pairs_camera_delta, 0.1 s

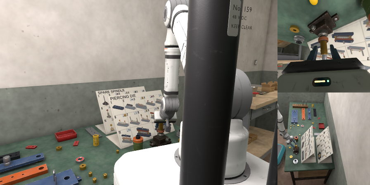R 129 182 944, -6 57 82, -100 0 -8, 43. Base. Camera 462, 0 -98 -18

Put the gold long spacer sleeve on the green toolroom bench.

position x=-2 y=+1 z=+14 rotation rx=+0.0 ry=+0.0 rz=-0.1 | base forward=+0 left=+0 turn_left=+0.0
